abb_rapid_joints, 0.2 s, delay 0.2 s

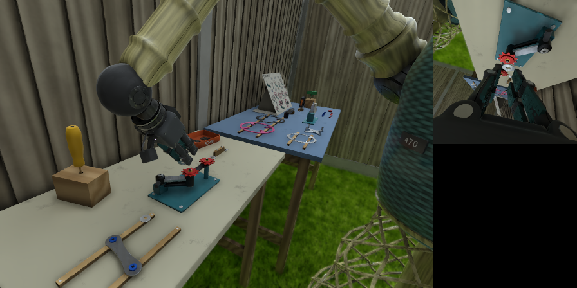R joints 129 -3 27 94 -40 -83 -11, 676 -97 135, -36 -58 -73, 86 -52 0, 23. Torso joints 594. Camera 609 414 369, -2 -93 -38, -100 0 6
MoveAbsJ [128.8,-2.9,26.7,94.0,-40.3,-83.2,-11.0], vmax, fine, tool0;
g_MoveTo 23.4;
Set_torso [594.5];

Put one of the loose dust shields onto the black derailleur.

MoveAbsJ [128.7,-1.9,25.0,97.6,-41.4,-79.9,-10.1], vmax, fine, tool0;
g_MoveTo 21.1;
